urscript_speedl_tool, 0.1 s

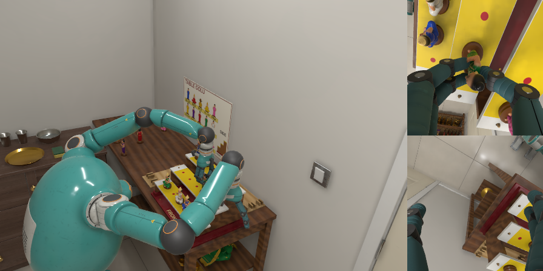R 125 768 878, 1 100 1, -90 1 45, 126, tips 0 -75 145, 12 75 146, -12 74 146. L 53 836 1201, 4 100 3, 69 -5 72, 10, tips 0 12 145, 12 -15 146, -12 -14 146. Base. Camera 1907, 2 45 89, 100 -5 0

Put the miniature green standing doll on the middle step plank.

speedl(in_tool([0.000, 0.000, 0.000, 0.00, 0.00, 0.00]), a=5) # right
rq_move(0) # right
set_thumb([0.000, 0.000, 0.000]) # right
set_index([0.000, 0.000, 0.000]) # right
set_middle([0.000, 0.000, 0.000]) # right
speedl(in_tool([0.000, 0.000, 0.000, 0.00, 0.00, 0.00]), a=5) # left
rq_move(231) # left
set_thumb([0.000, 0.011, 0.000]) # left
set_index([0.000, -0.031, 0.000]) # left
set_middle([0.000, -0.022, 0.000]) # left
set_base([0.000, 0.000, 0.00])
